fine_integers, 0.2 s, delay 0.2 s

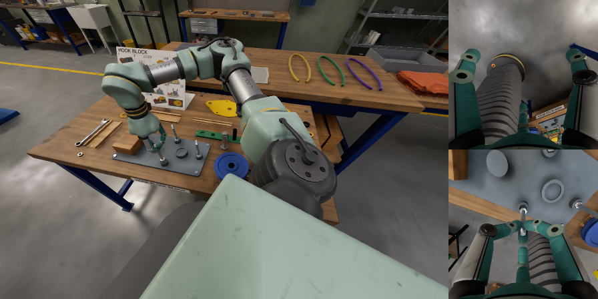R 472 -241 942, 0 0 -100, -98 -21 0, 4, tips 0 -10 145, 8 5 144, -9 5 145. L 415 410 1054, 0 0 -100, 98 17 0, 142, tips 0 82 147, 71 -41 147, -71 -41 147. Base. Head -58 50. Camera 66 -65 1361, 34 -55 -77, -85 -53 0
47214,-24080,94211,-24421,19720,41,433,0,-1045,14474,837,456,14446,-923,504,14459,41496,41045,105405,20194,24047,26,14210,0,8202,14656,7110,-4105,14652,-7109,-4104,14653,0,0,0,-10136,8711

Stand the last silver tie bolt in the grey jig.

47313,-24140,93329,-25221,18529,-171,0,0,58,13868,-549,-262,13548,500,-366,13552,41471,41045,105410,20194,24046,22,14210,0,8202,14656,7110,-4105,14652,-7109,-4104,14653,1,5,1,-10116,8708
